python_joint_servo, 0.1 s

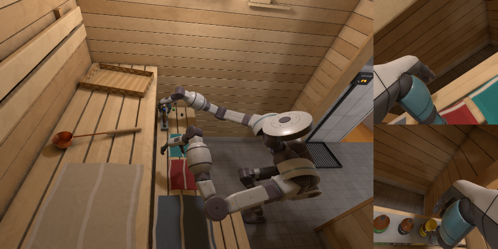R joints 86 50 -12 83 40 -82 17, 896 -600 112, 1 -1 -100, 96 -29 1, 45, tips 22 25 153, 30 90 154, 6 91 154. L joints 123 19 -72 103 45 -98 74, 814 -105 167, 0 0 -100, -100 0 0, 119, tips 22 14 152, 30 -130 154, 6 -130 154. Torso joints 121. Base. Camera 867 707 1230, -10 -71 -69, -99 4 11
right.servo_j([1.499, 0.877, -0.207, 1.453, 0.704, -1.437, 0.301])
right.gripper.move(0.045)
right.move_thumb(0.022, 0.025, 0.153)
right.move_index(0.030, 0.090, 0.154)
right.move_middle(0.006, 0.091, 0.154)
left.servo_j([2.145, 0.327, -1.263, 1.800, 0.787, -1.704, 1.290])
left.gripper.move(0.119)
left.move_thumb(0.022, 0.014, 0.152)
left.move_index(0.030, -0.130, 0.154)
left.move_middle(0.006, -0.130, 0.154)
torso.move(0.121)
base.move(0.000, 0.000, 0.000)

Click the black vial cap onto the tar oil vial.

right.servo_j([1.478, 0.913, -0.175, 1.497, 0.735, -1.468, 0.303])
right.move_index(0.030, 0.091, 0.154)
